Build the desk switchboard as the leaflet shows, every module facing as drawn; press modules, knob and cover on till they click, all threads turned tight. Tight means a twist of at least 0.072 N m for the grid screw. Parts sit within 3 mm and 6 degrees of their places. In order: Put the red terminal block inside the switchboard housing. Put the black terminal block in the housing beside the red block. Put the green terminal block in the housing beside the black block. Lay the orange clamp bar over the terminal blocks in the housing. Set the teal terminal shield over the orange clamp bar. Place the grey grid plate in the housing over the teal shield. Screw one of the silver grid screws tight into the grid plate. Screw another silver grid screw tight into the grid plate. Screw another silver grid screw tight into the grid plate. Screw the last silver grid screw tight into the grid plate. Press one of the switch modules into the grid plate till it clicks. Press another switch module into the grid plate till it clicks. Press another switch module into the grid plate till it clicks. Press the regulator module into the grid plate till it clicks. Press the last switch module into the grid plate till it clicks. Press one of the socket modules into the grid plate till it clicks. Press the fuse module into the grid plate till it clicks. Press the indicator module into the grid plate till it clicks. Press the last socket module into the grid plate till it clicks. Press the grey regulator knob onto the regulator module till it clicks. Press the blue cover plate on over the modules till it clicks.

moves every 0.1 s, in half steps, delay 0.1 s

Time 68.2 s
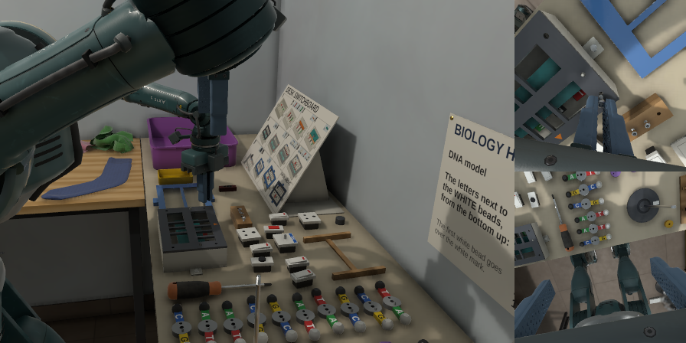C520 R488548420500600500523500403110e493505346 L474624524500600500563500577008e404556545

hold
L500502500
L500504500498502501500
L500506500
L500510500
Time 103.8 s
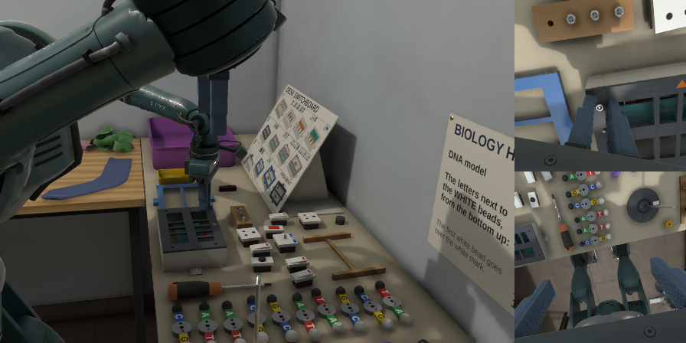C520 R488548420500600500523500403110e493505346 L474629524500600500497500400015e405556545

L500500500500392500500e500498500
L498500501498390501500
L500500500498390501500
L500500500501392502500
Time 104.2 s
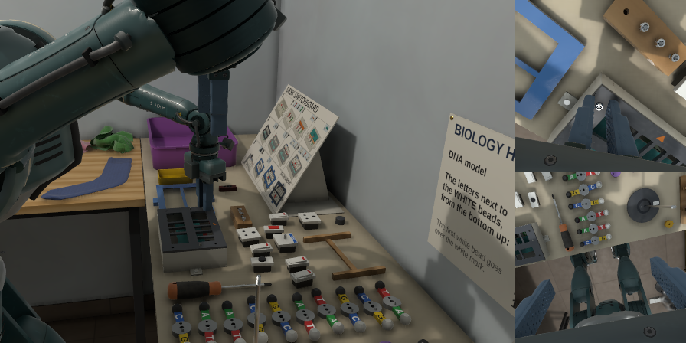C520 R488548420500600500523500403110e493505346 L474629524500600500572500431015e404556545

L500500500501392502500
L500500500500390500500
L500502500500390500500
L500500500498398501500e500500500
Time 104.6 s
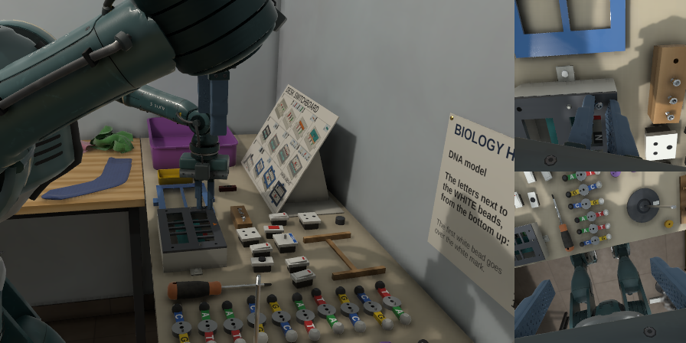C520 R488548420500600500523500403110e493505346 L474629524500600500600500507015e404557545

L502500499498438501500
L500500500500478500500
L500500500
hold
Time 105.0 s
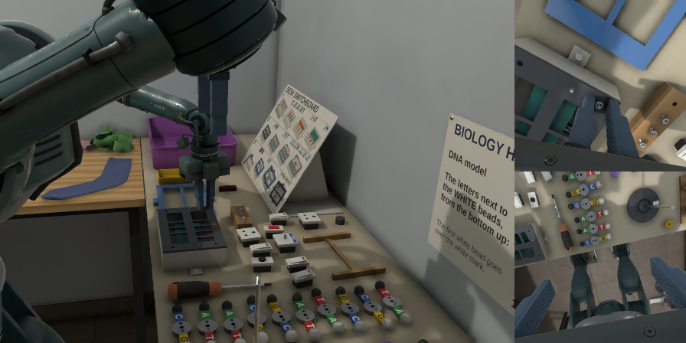C520 R488548420500600500523500403110e493505346 L474629524500600500585500553015e404557545

L500500500500502500485
hold
hold
hold
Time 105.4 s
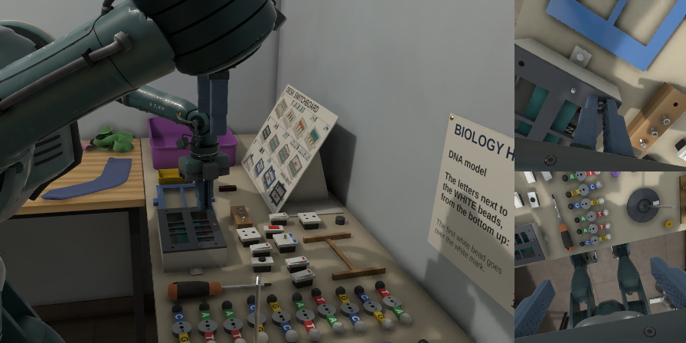C520 R488548420500600500523500403110e493505346 L474629524500600500585500553008e404557545

L502500501500508500500
L502500501500546500500
L502500501500586500500
L502500501499606498500
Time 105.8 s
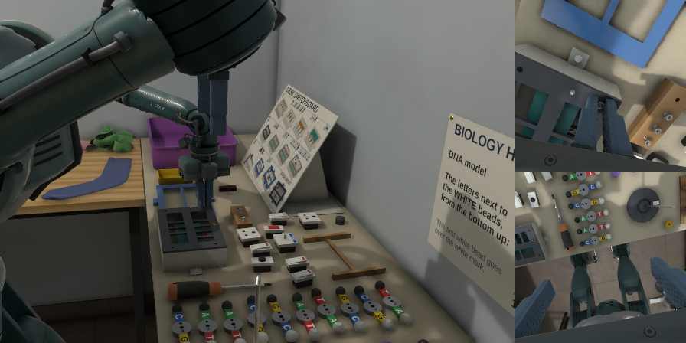C520 R488548420500600500523500403110e493505346 L474629524499600499592501540008e404557545

L502500501499610498500
L502500501499610498500
L502500501501610498500e504492501
L502500501501612498500
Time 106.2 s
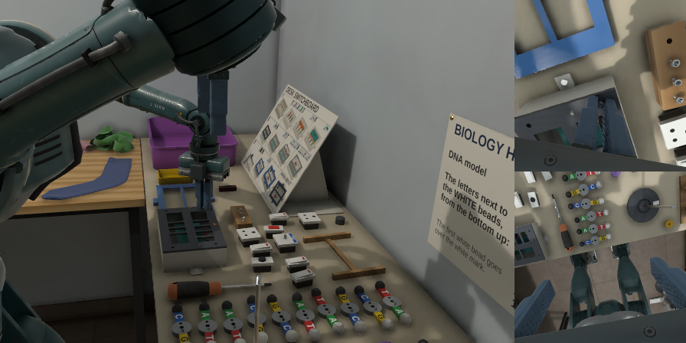C520 R488548420500600500523500403110e493505346 L473629524499600499592501461008e404557545

L504500501499612498500
L504500501499610498500
L504500501499610498500
L504500501499610498500
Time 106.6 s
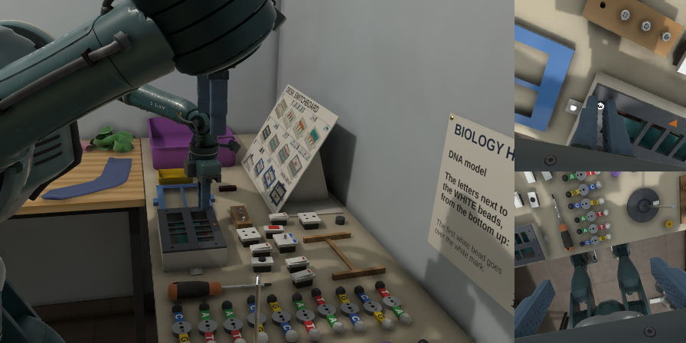C520 R488548420500600500523500403110e493505346 L473629524499600500533501406008e405556545

L504500501499612498500
L504500499499612498500
L504500499499610498500e504492501
L504500499500610500500
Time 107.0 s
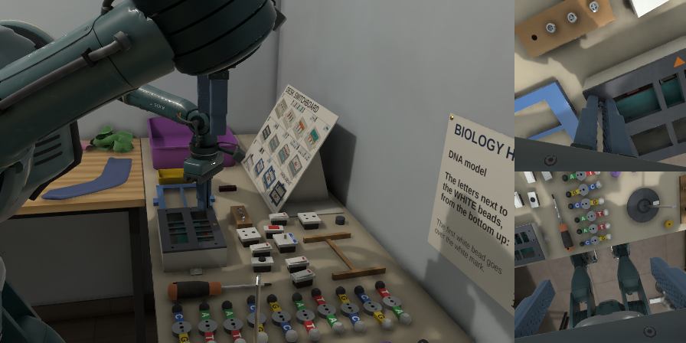C520 R488548420500600500523500403110e493505346 L473629524499600501452500412008e405556545

L504500499500612500500
L502500499499612498500
L502500501499612498500
L502500501500612500500
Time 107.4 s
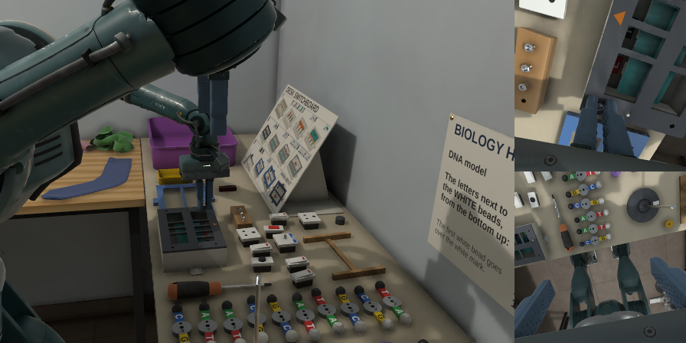C520 R488548420500600500523500403110e493505346 L474629524499600501403500476008e405554546

L502500501500610500500
L502500499499610498500
L502500499499612498500
L502500499500612500500
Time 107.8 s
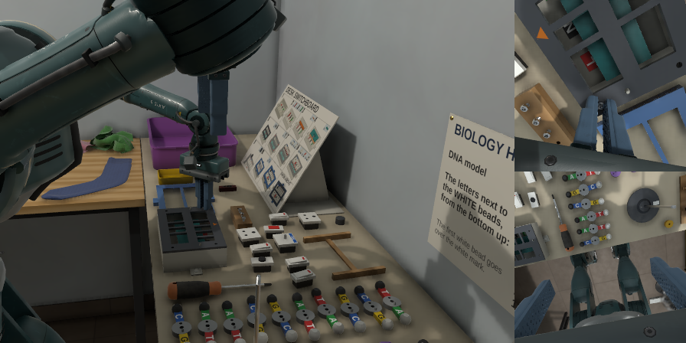C520 R488548420500600500523500403110e493505346 L474629524500600500417500556008e405554546

L502500499500610500500e504492501
L501500498500610500500
L499500498500602500500
L500500500500564500500
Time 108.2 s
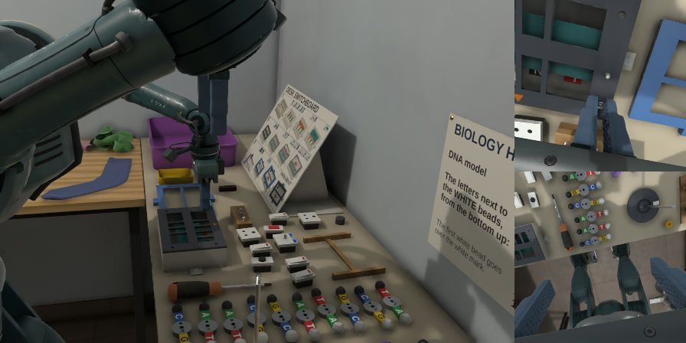C520 R488548420500600500523500403110e493505346 L474629524500600500486500599008e405553546

L500500500
L500500500500504500500
hold
hold
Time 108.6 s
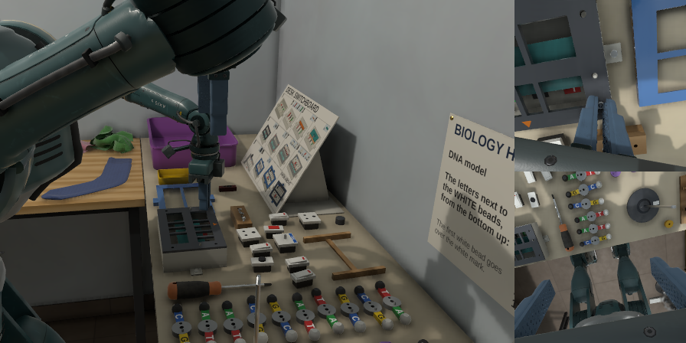C520 R488548420500600500523500403110e493505346 L474629524500600500514500599008e405553546

L500500500500500500512
hold
hold
hold
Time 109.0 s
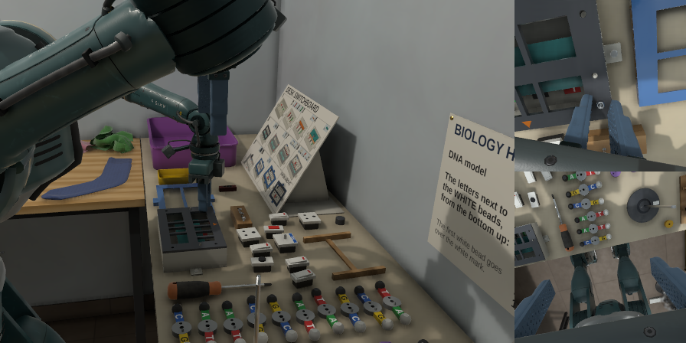C520 R488548420500600500523500403110e493505346 L474629524500600500515500599020e405553546

L500496500
L501474502
L505452503500494500500
L514454506500466500500
L524466512500432500500
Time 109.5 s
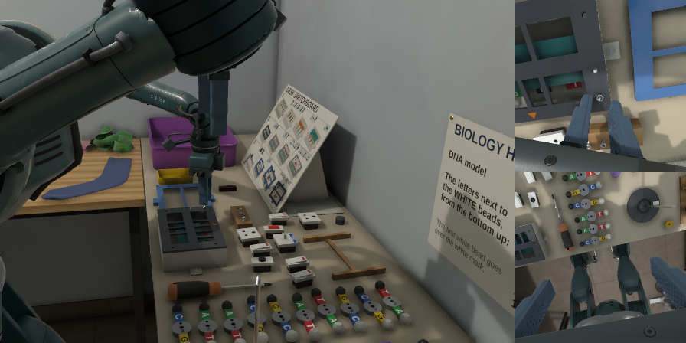C520 R488548420500600500523500403110e493505346 L474624524500600500513500599020e405552546

L532480516500410500500
L535490515500402500500
L538498516500398500500
L540500516500396500500e531506493
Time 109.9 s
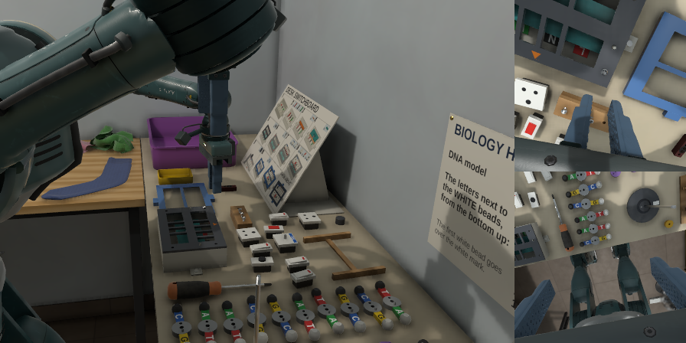C520 R488548420500600500523500403110e493505346 L481619528500600500452500588020e409552546

L538500516500396500500e533502492
L539500518500396500500e531506491
L534504515500396500500e529506492
L529510513500404500500
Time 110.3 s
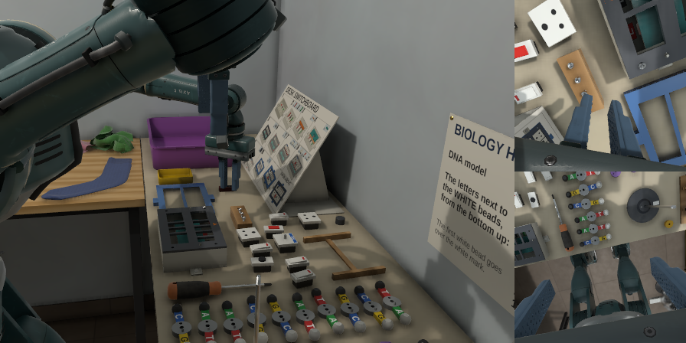C520 R488548420500600500523500403110e493504346 L489619531500600500404500527020e416554544

L524522510499436498500
L517530508499470498500
L509522504500490500500
L502508501
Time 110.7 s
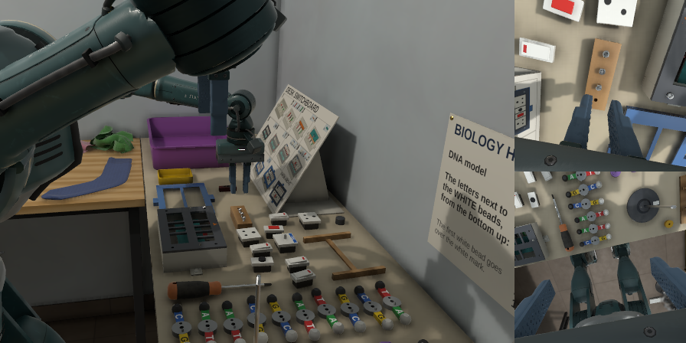C520 R488548420500600500523500403110e493505346 L494623534500600500403500478020e421556542

hold
hold
L500522500500500500500
L501544502
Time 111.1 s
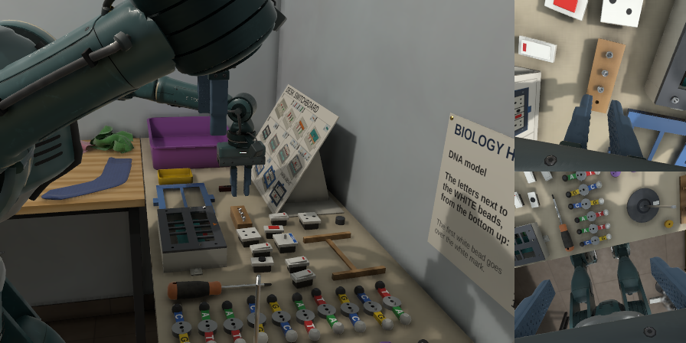C520 R488548420500600500523500403110e493505346 L495624534500600500403500477020e421556542

L500548500
L500540500
L500524500
hold
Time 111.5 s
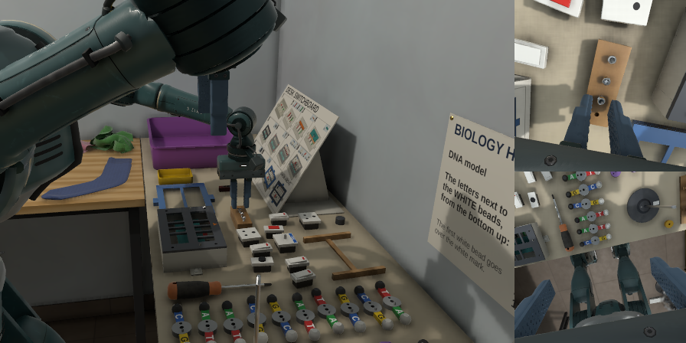C520 R488548420500600500523500403110e493505346 L495633534500600500403500477020e423560541

hold
hold
L500500500500500500480
hold
hold
